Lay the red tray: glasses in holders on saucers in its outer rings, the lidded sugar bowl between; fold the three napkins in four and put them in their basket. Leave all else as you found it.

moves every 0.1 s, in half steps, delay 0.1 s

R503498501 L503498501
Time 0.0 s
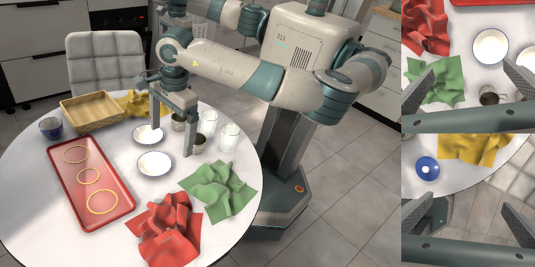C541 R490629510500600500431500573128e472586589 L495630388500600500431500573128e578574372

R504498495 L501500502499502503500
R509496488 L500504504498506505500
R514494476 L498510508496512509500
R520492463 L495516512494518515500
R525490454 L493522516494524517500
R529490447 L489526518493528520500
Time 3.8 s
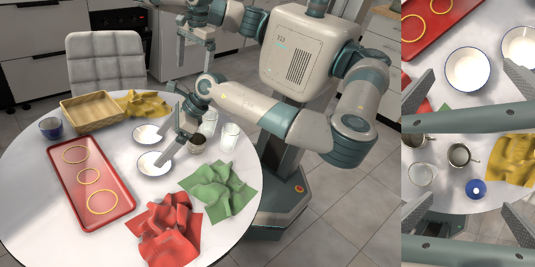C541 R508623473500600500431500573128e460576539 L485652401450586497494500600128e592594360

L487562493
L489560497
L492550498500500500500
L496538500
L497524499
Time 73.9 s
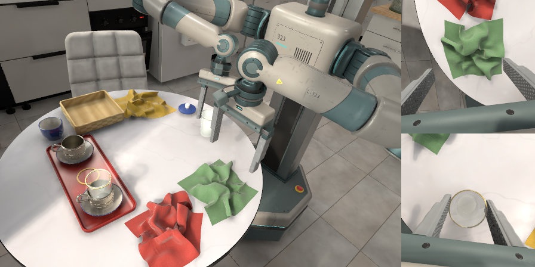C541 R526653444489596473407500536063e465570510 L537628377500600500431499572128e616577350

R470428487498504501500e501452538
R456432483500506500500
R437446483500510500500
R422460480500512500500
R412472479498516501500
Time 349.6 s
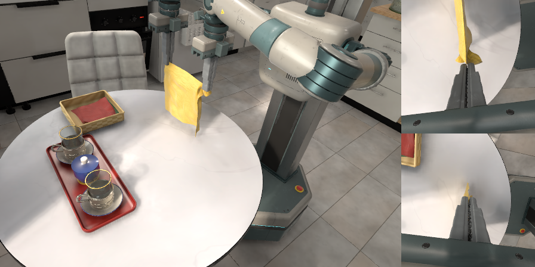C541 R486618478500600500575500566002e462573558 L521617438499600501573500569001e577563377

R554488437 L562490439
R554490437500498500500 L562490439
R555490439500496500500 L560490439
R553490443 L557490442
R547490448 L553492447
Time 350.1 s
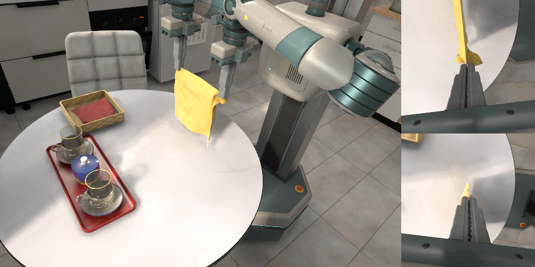C541 R497616465500600500574500568002e462568542 L533615426499600501573500569001e590563366

R537492456501498502500 L545494458
R530494467 L535494469
R519498480 L521496481
R509500492500500500500
hold
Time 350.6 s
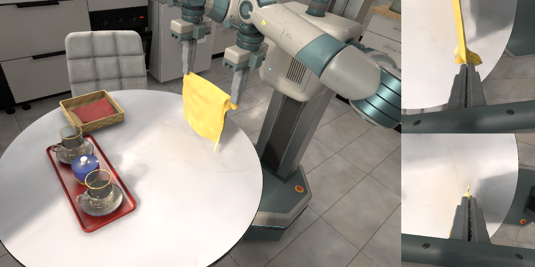C541 R504614457500600500573500568002e463565530 L540614419500600501573500569001e599564360

hold
hold
hold
hold
hold
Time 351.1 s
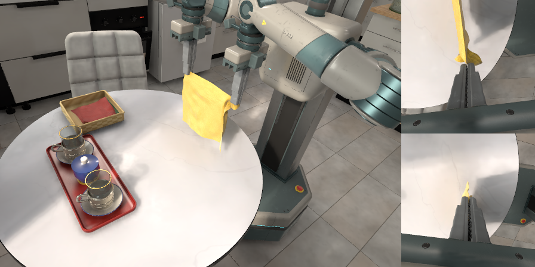C541 R504614457500600500573500569002e463565529 L541614419500600501573500569001e600564360

hold
hold
hold
R501500502
hold
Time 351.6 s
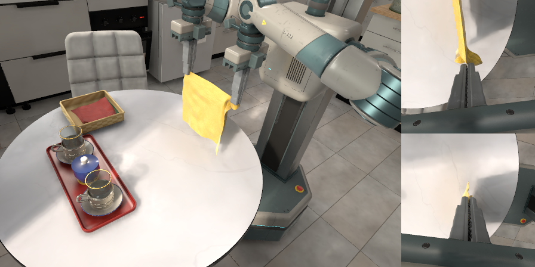C541 R504614457500600500573500569002e463565529 L541614419500600501573500569001e600564360

hold
hold
hold
hold
hold
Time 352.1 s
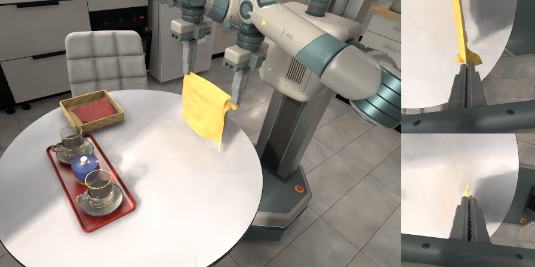C541 R504614457500600500573500569002e463565529 L541614419500600501573500569001e600564360

hold
hold
hold
hold
R497508499 L499508498
R495518496 L497516495
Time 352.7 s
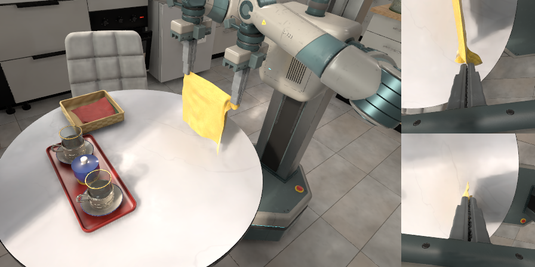C541 R504614457500600500573500569002e463565529 L541614419500600501573500569001e600564360

R491530492 L491528492
R488538486 L486538487497500499500
R482544480 L478544482
R475546475e497526486 L473546476
R470546471 L468544472
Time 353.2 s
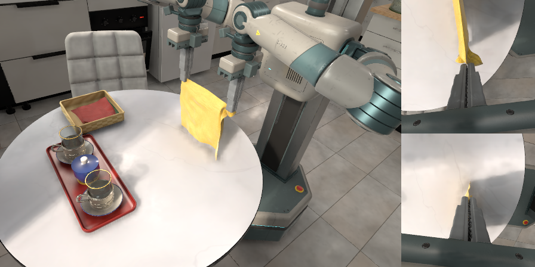C541 R501621455500600500573500569002e462568528 L538621416500600500573500569001e599568359

R465544467 L465544467
R463544468 L464542465e494530497
R462542466 L464542465e493524499
R462540466 L464540465
R465540467 L464540465
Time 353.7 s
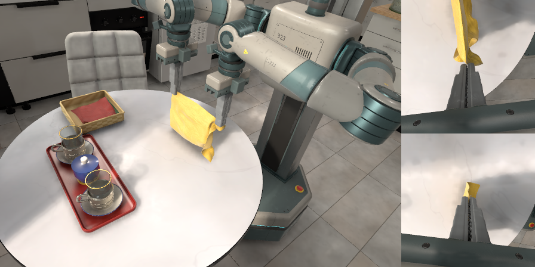C541 R494630447500600500573500568002e461574525 L530630409501600500573500569001e597574359

R462538466 L464538465
R462538466 L464538465
R462538466 L466538464
R465538467 L465538462
R465538467 L466538464
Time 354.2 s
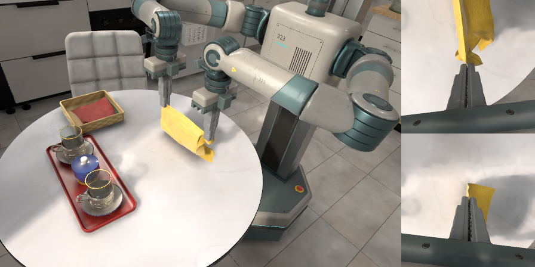C541 R486639440500600500573500568002e461579521 L522638402501600500573500569001e595579359

R464538465 L464538465
R462538466 L464538465
R462538466 L463538463
R462538466 L463540463
R462538466 L463538463
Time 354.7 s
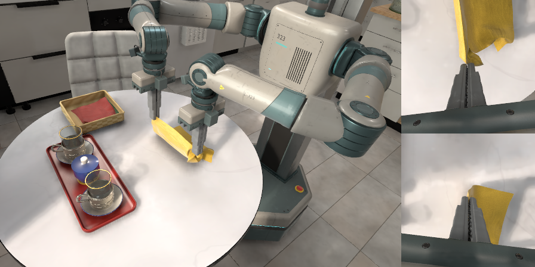C541 R478647433500600500573500568002e462584516 L514647394501600500573500569001e592584360

R462538466 L464538465
R462536466 L464538465
R465538467 L464538465
R463538468 L466538464e478518515
R463540468e509516463 L466540464
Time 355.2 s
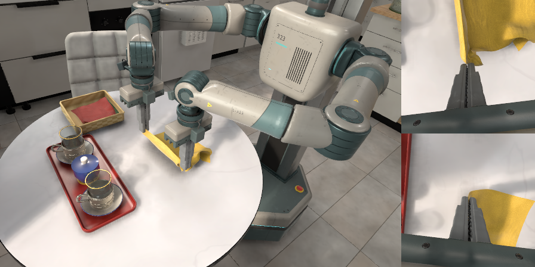C541 R470655425500600500573500568002e463589511 L506655387501600500573500569001e588590363

R463538468 L464538465
R466536469 L468536468
R470534471 L472532470
R476528477 L477526476
R481518483 L482520480
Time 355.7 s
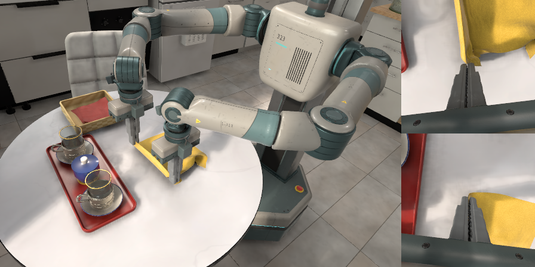C541 R463664418500600500573500568002e465592504 L499663380501600500573500569001e584593366

R488510491
L497504495
hold
hold
hold
R502498503500500500534 L502498499500500500535
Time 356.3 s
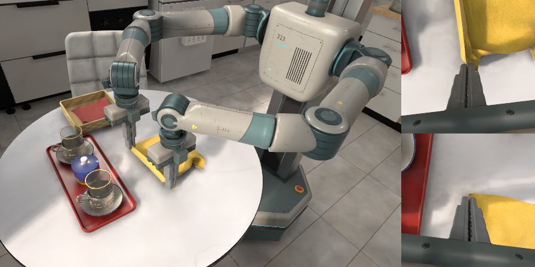C541 R461666416500600500573500569002e466594502 L497665378500600500573500569001e582595368

hold
R503496501
hold
hold
hold
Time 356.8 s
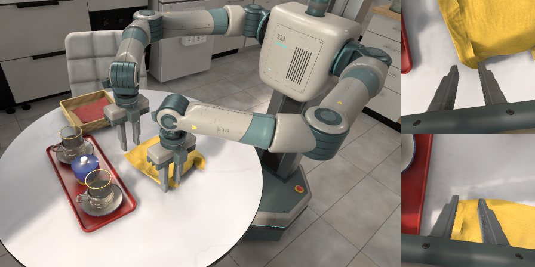C541 R461666416500600500573500569036e466594502 L497665378500600500573500569036e582595368

R503498501
hold
hold
L502496503
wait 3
R503488501 L500490500
R502480499 L500480500
R502466499 L502466499
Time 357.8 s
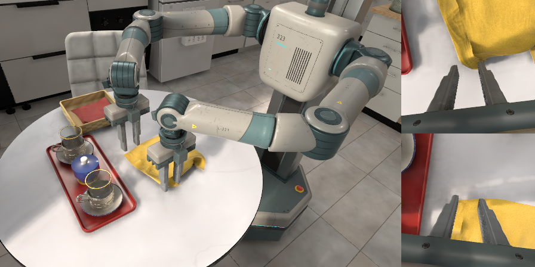C541 R461666416500600500573500569036e466594502 L497665378500600500573500569036e582595368

R502458499501500502500 L503458501
R510456506 L509460508
R521462513 L517466518501500502500
R534476524 L528478530
R544486533 L536486539e521494484
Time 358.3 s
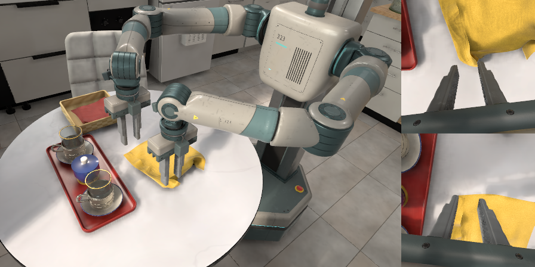C541 R462658417499600500573500569036e465590502 L498658379500600500573500569036e583591367

R547492535 L541494544e519496485
R545494534 L537496541
R536496528 L531498535
R528498521 L524500526
R519498512 L516500516
